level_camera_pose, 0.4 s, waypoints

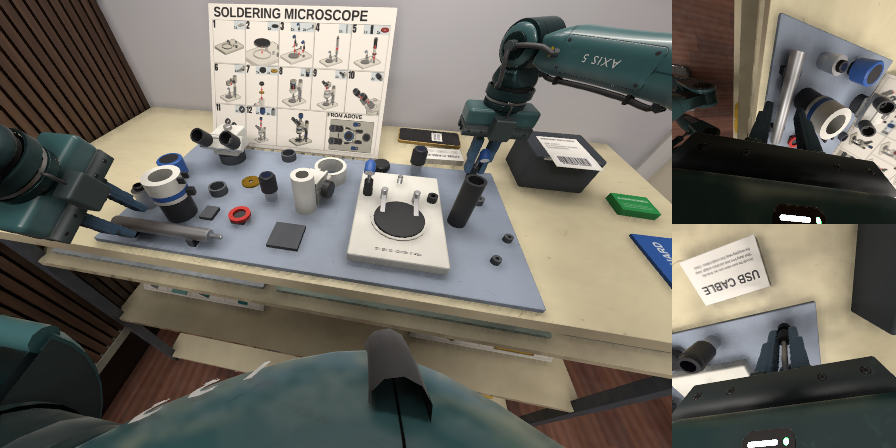R 284 294 449, 0 100 0, 98 0 -18, 15. L -301 262 264, 7 91 41, 17 -42 89, 30. Base. Head 10 46. Camera 1184, 0 72 70, 100 0 0
R571574362500600500598500482015 L425565316507591541517458589030 B500500500 E500500

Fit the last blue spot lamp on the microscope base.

R570562361500600500598500482000 E499500
